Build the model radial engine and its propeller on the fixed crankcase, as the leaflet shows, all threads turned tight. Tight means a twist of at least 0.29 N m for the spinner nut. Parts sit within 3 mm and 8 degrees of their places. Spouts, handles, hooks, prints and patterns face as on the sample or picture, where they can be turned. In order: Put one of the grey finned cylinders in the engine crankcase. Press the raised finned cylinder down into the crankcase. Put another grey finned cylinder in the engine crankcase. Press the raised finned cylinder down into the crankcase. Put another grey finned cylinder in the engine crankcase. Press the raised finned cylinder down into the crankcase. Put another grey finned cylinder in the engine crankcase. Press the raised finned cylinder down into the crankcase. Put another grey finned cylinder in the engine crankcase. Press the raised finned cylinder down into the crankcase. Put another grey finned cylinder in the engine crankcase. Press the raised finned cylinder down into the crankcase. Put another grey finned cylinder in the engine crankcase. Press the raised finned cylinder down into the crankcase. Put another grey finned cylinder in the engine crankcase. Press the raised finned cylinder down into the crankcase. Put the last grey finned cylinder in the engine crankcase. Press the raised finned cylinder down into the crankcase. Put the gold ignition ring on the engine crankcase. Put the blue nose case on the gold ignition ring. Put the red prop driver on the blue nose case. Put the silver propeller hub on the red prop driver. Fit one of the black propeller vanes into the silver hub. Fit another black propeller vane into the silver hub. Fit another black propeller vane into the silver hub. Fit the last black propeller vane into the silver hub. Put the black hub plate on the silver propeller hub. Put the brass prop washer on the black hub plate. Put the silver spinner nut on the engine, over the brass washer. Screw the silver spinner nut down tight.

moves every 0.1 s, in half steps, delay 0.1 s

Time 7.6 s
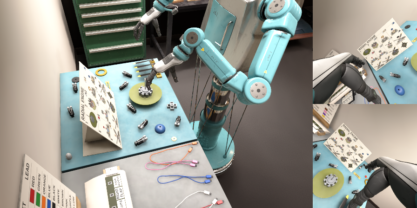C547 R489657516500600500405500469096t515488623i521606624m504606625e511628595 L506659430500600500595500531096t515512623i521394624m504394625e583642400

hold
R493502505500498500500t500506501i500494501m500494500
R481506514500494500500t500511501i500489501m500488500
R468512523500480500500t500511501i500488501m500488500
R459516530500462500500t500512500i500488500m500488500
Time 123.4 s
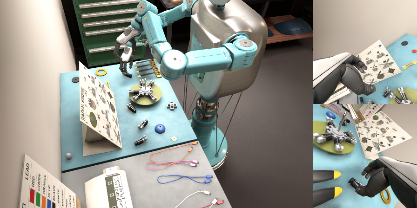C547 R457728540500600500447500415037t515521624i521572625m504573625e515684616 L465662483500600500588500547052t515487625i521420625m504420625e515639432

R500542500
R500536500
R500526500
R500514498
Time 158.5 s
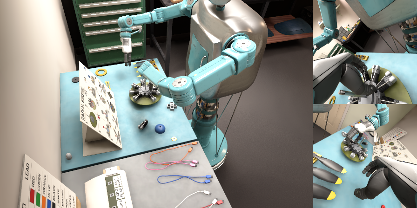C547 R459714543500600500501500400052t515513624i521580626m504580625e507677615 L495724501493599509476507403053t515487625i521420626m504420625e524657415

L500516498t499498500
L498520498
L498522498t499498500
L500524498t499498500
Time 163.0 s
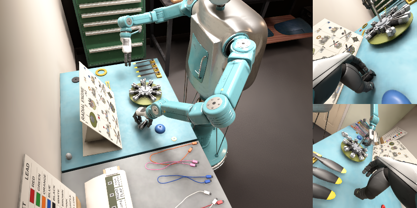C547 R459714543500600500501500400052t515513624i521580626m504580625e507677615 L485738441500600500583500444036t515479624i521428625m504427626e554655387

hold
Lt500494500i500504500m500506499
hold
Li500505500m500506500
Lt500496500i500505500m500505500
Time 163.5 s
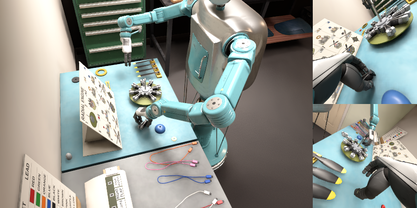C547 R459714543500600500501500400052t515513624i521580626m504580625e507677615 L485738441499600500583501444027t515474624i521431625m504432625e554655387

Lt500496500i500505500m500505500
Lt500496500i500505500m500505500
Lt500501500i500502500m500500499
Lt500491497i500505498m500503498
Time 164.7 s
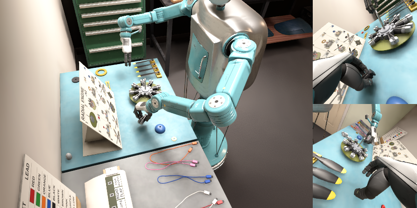C547 R459714543500600500501500400052t515513624i521580626m504580625e507677615 L485729445500600500584500446018t516469624i521436625m505436625e554652387

L499464598500456500500e450530535
L496468606500450500500e431534554
L496476604500452502500e423536569
L496484600500456502500e424536579
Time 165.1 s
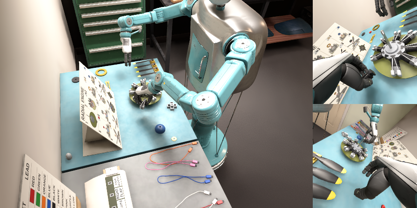C547 R459714543500600500501500400052t515513624i521580626m504580625e507677615 L484721465500600499597499474018t516469624i521436625m505436625e544657394

L498496582502468500500e439532575
L501512556500484500500
L499516528
L501510510
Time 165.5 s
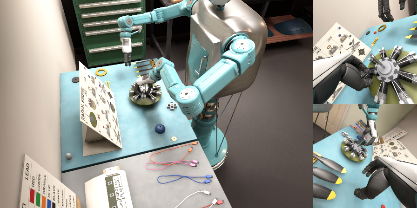C547 R459714543500600500501500400052t515513624i521580626m504580625e507677615 L484722481500600500600500493018t516469624i521436625m505436625e532664408

hold
hold
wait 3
L498500498
hold
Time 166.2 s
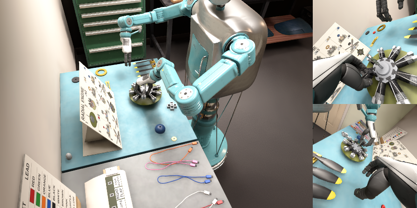C547 R459714543500600500501500400052t515513624i521580626m504580625e507677615 L484722481500600500600500493018t516469624i521436625m505436625e531665410

hold
hold
L502504500500502502500
L504508500500504502500
L504510500500504502500
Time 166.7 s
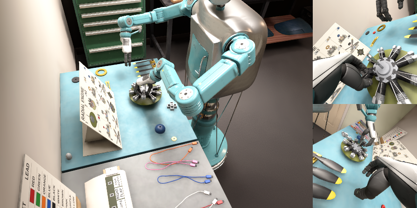C547 R459714543500600500501500400052t515513624i521580626m504580625e507677615 L484723481499600499600501492018t516469624i521436625m505436625e531665409

L502508502
L502506502498502500500
L502506500
L500504500496500500500
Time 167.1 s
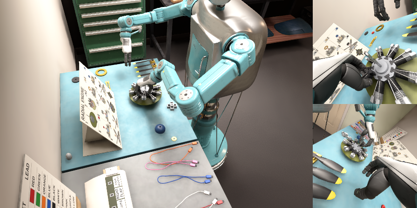C547 R459714543500600500501500400052t515513624i521580626m504580625e507677615 L485724481499600499599501490018t516469624i521436625m505436625e532666409

L496504502494500501500
L498504502492500501500
L500504500492500501500
L500504502492500501500
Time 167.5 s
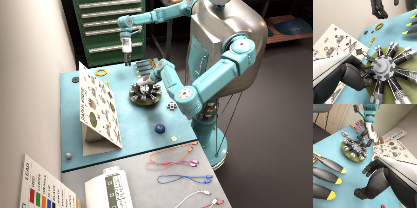C547 R459714543500600500501500400052t515513624i521580626m504580625e507677615 L484725481498600494599501490018t516470624i521436625m505436625e531666411

L500506502492500501500
L500504500494500499500
L500504500
hold
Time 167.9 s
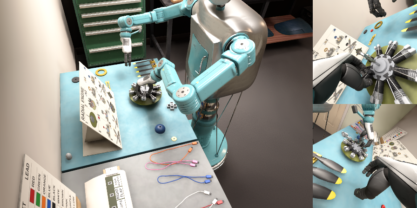C547 R459714543500600500501500400052t515513624i521580626m504580625e507677615 L484725482498599490599501490018t516470624i521436625m505436625e529666413

hold
Lt501482494i500512496m500507497
L500502500t500494498i500504499m500502499
Lt500501500i500499500m500499500
Lt500501500m500499500
Lt500501500i500498500m500498500
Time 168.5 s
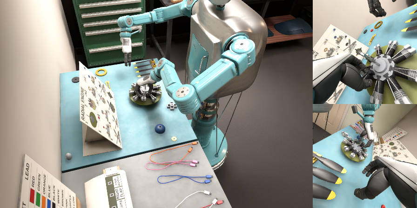C547 R459714543500600500501500400052t515513624i521580626m504580625e507677615 L484726482498599490599501490021t515471624i521435625m505435625e529666413

Lt500502500i500498500m500498500
Lt500506500i500494500m500494500
Lt500511500i500489500m500490500
Lt500513500i500487500m500488500
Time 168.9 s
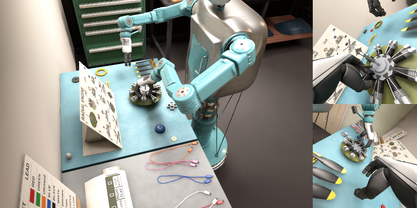C547 R459714543500600500501500400052t515513624i521580626m504580625e507677615 L484726481498599490599501490029t515475624i521432625m505431625e529666413

Li500486500
Lt500507500i500488500
Lt500506501i501488501
Li501488501
Li501488501
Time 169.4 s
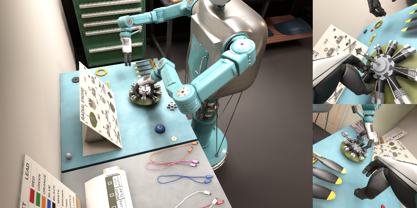C547 R459714543500600500501500400052t515513624i521580626m504580625e507677615 L485725481498599490599501490048t514485624i520423625m504420625e529666413

Lt502504500i501488501
Lt502505500i501487501
L498504502
L498504502i502486500
hold
L498502504t502504500i502486500
L498500504i502485500
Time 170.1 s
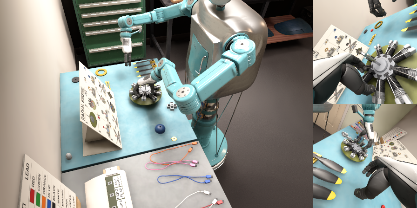C547 R459714543500600500501500400052t515513624i521580626m504580625e507677615 L485725481498599490599501490052t514487625i521420626m504420625e529666413

L500484502t503503500i501499500
L500466502i499509500
L494462503504498502500t500498500i499511500e494476495
L485470507510498503500t499497500
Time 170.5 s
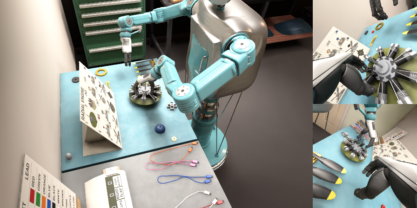C547 R459714543500600500501500400052t515513624i521580626m504580625e507677615 L484721482498599490599501490057t517490625i522415626m504420625e528665413

L475484512518498504500
L468496515522496504500t499498500
L470504515522496504500
L475508512518496504500
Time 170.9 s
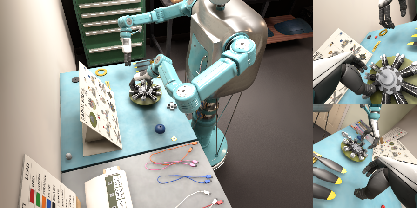C547 R459714543500600500501500400052t515513624i521580626m504580625e507677615 L479718485495600502600505492052t515487625i521420626m504420625e529663412

L485516507510498503500
L494524503
L498526502
L500526500
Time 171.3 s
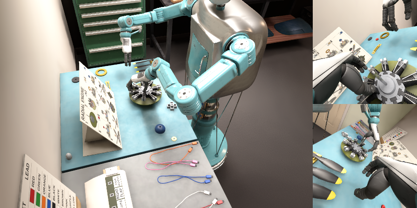C547 R459714543500600500501500400052t515513624i521580626m504580625e507677615 L476721487493599509600507494052t515487624i521420626m504420625e530667412

L500520500t500499500
L500512500500500500500
hold
Lt501498500
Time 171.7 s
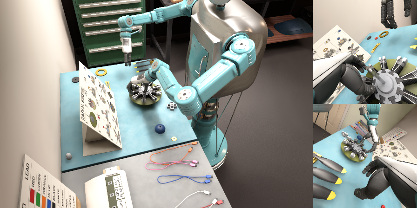C547 R459714543500600500501500400052t515513624i521580626m504580625e507677615 L476723487494599509600507494053t515488624i521420626m505420625e531668413

hold
L502510500
L502516500t501497500
L502520500
L502522500
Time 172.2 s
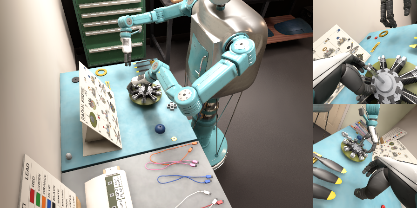C547 R459714543500600500501500400052t515513624i521580626m504580625e507677615 L476725487494599509600507494052t515487624i521420626m505420625e531669413

L502522500
hold
hold
Lt502497501
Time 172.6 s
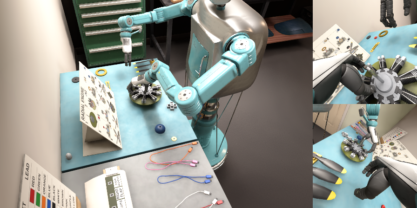C547 R459714543500600500501500400052t515513624i521580626m504580625e508677615 L476725487495599509600506494052t514487624i521420626m505420625e531669413

L502522498
R498498500t500497500i500503500m501503500 L502520498
R498482500t500492500i500508500m501508500 L502506496
R496466502t500486500i500513500m500513500 L505490490t503497500e503490488
R484464502500502498500t500486500i500513500m500513500 L515476473500504504500t502499500e513480467
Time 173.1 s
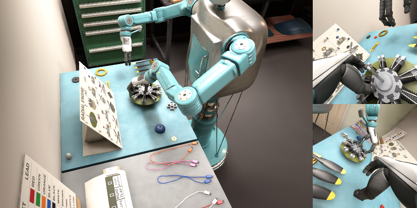C547 R459712543500600500501500400062t515509624i521586626m504586625e507676615 L477725486495599509600505494050t516485625i521420626m505420625e531669413

R468474503500508500500t500491500 L529470449500510502500t500501500e534472443
R445494505500524500500 L543478426496524500500t499502500e556462421
R429512507500544500500 L551486410494538497500t498502500e575450411
R423524509500562500500 L553494405492548497500e587442412
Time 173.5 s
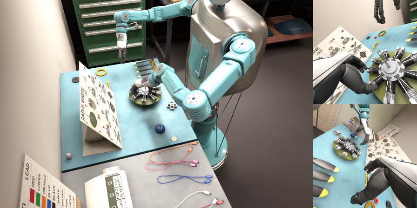C547 R451708544500600500488500401084t515497624i521596626m504596625e504675613 L483720474496600508598506481050t516485625i521420626m505420625e538663402

R423526509500574502500 L555496403492552497500
R423530509500580502500 L555500403492552495500
R425534509500582502500 L555500405492550497500
R425536509500582502500 L551500408494542499500
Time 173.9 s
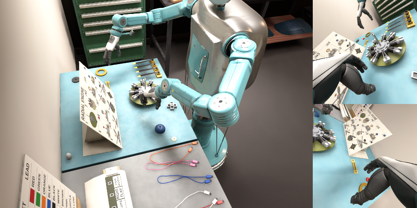C547 R434714546500600500439500421084t515497624i521596626m504596625e503677610 L496719453499600503585502447051t515486625i521420626m505420625e556651385

R427538509500578502500 L548502414496532500500
R429542507500568504500 L537502431498518498500
R433546506500554504500 L525502452498508498500
R449544505502534502500 L512502477
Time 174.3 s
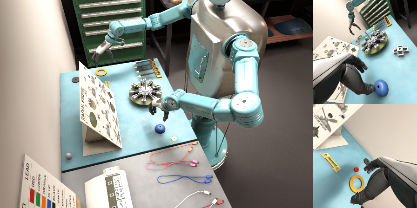C547 R419722548499600499408499462084t515497624i521596626m504596625e501681601 L505719437499600501573501431051t515486625i521420626m505420625e573644379

R470536503 L505502492
R488522501502504502500
hold
R500502500
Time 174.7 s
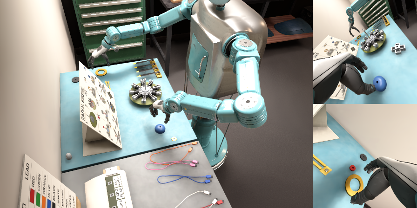C547 R413728548499600500404499472084t515497624i521596626m504596625e498683594 L506719435500600500572500431051t515486625i521420626m505420625e576644379

hold
hold
R498514498
R496528498
R498538498
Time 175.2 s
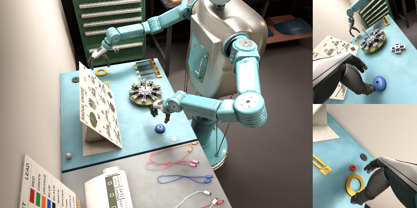C547 R413730548499600500404499472084t515497624i521596626m504596625e499683594 L506719435500600500572500431051t515486625i521420626m505420625e576644379

R498540500
R500534500
R500526500
R500514500
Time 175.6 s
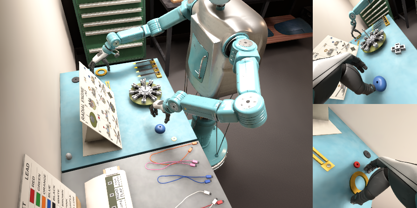C547 R413738548499600500404499472084t515497624i521596626m504596625e499685591 L506719435500600500572500431051t515486625i521420626m505420625e576644379

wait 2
Rt500503500i500499500m500497500
Rt500506500i500496500m500495500
Rm500495500
Rt500505500i500497500m500495500
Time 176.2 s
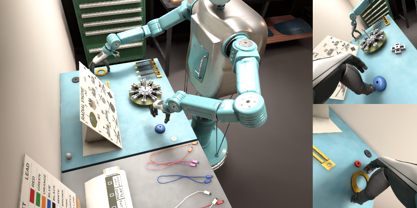C547 R413739548499600500404499472079t515500624i521595626m504594625e499686591 L506719435500600500572500431051t515486625i521420626m505420625e576644379

Rt500505500i500497500m500495500
Rt500505500i500497500m500495500
Rt500505500i500497500m500495500
Rt500505500i500497500m500495500
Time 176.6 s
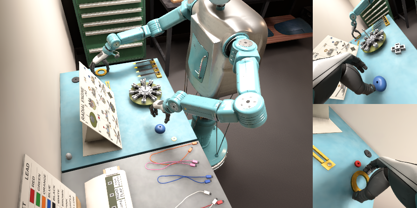C547 R413739548499600500404499472068t515506624i521590626m504588625e499686591 L506719435500600500572500431051t515486625i521420626m505420625e576644379

Rt499500500i500496500m499500500
Rm500501500
Rt500505500i500499500m500499500
Rt501511500i500498500m500496500
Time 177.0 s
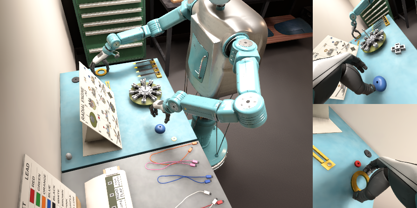C547 R413739548499600500404499472066t515506624i521588626m504587625e499686591 L506719435500600500572500431051t515486625i521420626m505420625e576644379

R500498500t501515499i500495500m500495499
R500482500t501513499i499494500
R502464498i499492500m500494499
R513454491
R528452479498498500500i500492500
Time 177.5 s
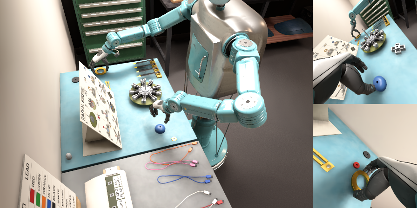C547 R413735548499600500404499472063t515509624i521588626m504586625e499685592 L506719435500600500572500431051t515486625i521420626m505420625e576644379

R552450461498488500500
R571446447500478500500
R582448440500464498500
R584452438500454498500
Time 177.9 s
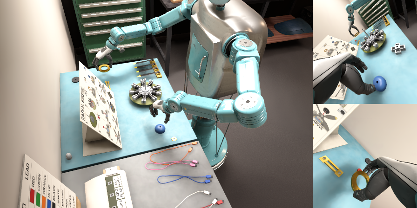C547 R423724540498600499406498465063t515509624i521588625m504586625e501685596 L506719435500600500572500431051t515486625i521420626m505420625e576644379

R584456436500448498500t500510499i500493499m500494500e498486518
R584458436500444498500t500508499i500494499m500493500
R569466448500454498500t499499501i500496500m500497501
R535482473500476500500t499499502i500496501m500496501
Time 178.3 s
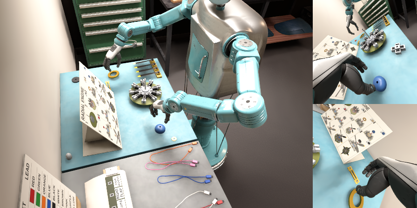C547 R441714527499600499425498434038t516524623i521577625m504577625e502683600 L506719435500600500572500431051t515486625i521420626m505420625e576644379

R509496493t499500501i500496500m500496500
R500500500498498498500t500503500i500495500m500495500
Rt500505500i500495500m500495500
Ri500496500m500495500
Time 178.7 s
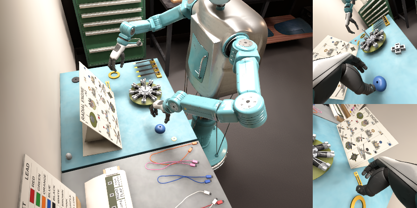C547 R445712524499600499433499426033t515524624i521572625m504572625e501683600 L506719435500600500572500431051t515486625i521420626m505420625e576644379

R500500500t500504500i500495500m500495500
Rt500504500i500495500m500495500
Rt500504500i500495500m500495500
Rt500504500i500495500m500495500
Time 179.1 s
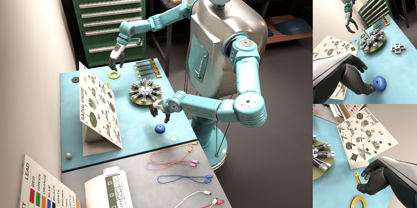C547 R445712524499600499433499426022t515529624i521566625m504566625e501682600 L506719435500600500572500431051t515486625i521420626m505420625e576644379

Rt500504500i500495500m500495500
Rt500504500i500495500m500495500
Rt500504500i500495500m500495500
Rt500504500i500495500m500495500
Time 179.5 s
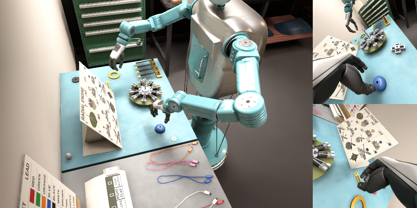C547 R445712524499600499433499426011t515533624i521560625m504560625e501682600 L506719435500600500572500431051t515486625i521420626m505420625e576644379

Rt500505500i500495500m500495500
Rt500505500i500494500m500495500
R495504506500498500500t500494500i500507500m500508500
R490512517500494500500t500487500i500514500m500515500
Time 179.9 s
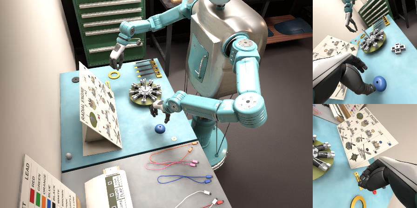C547 R445712524499600499433499426000t516539625i521554626m504553626e501683600 L506719435500600500572500431051t515486625i521420626m505420625e576644379

R483520531500480500500t500481500i500521500m500520500
R478526538500460500500t500481500i500519500m500519500
R474532544500442500500t500481500i500518500m500518500
R474536546500430500500t500481500i500517500m500517500
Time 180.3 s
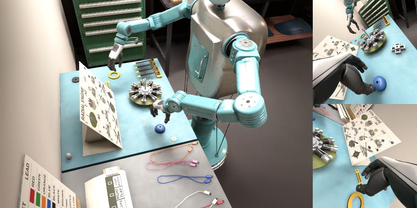C547 R442716529500600499445499417037t516521625i521573626m504573626e502681603 L506719435500600500572500431051t515486625i521420626m505420625e576644379

R474536546500430500500t500481500i500518500m500517500
R474534540500438502500m500512500
R481532532500454502500i500506499
R488530523500474500500
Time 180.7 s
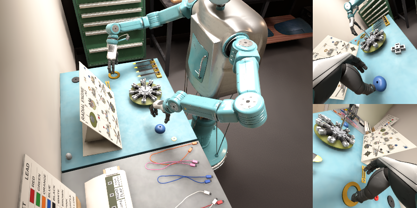C547 R437724539500600499490499401081t515499625i521595626m504594626e497678599 L506719435500600500572500431051t515486625i521420626m505420625e576644379

R493524513500488500500
R497512506
hold
hold
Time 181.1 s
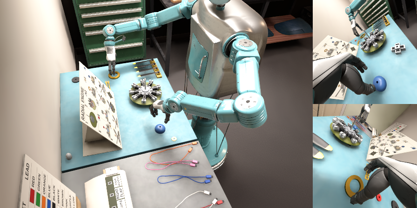C547 R435728542500600498503498400084t515497625i521596625m504596626e495677595 L506719435500600500572500431051t515486625i521420626m505420625e576644379

R498514502
R498530504
R500540502
R500542500
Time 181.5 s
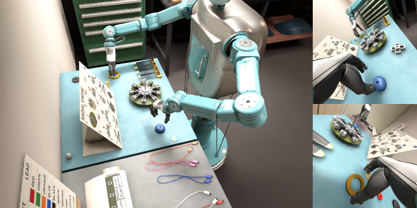C547 R435731542500600498502498400084t515497625i521596625m504596626e495678594 L506719435500600500572500431051t515486625i521420626m505420625e576644379

R500536500
R500526500
R500514500
hold
